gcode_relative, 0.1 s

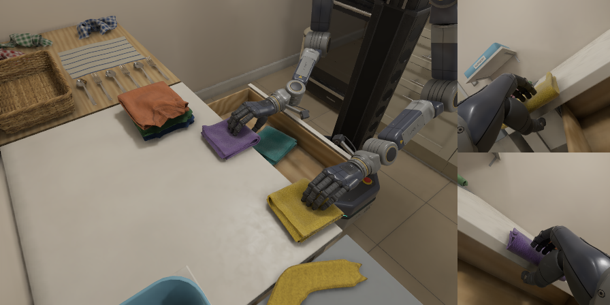R 600 9 785, 73 0 -68, 68 0 73, 51, tips 15 13 125, 21 80 126, 4 79 126, -13 79 122, -27 83 111. L 600 318 783, 73 0 -68, -68 0 -73, 50, tips 15 -15 124, 21 -80 125, 4 -80 125, -12 -80 121, -28 -78 109. Base. Camera 1031 567 1415, -40 -58 -71, -82 57 0

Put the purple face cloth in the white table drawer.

T1 G91 G1 X1.0 Y-0.3 Z1.6 A0.0 B0.0 C0.0 S43.5
T1 M100 (thumb) 0.0 1.1 0.0
T1 M100 (index) 0.0 -1.3 0.0
T1 M100 (middle) 0.0 -1.3 0.0
T1 M100 (ring) 0.0 -1.4 0.0
T2 G91 G1 X0.9 Y0.1 Z1.3 A0.0 B0.0 C0.0 S42.4
T2 M100 (thumb) 0.0 -1.3 0.0
T2 M100 (index) 0.0 1.3 0.0
T2 M100 (middle) 0.0 1.3 0.0
T2 M100 (ring) 0.0 1.4 0.0
T2 M100 (little) 0.0 2.8 -0.1
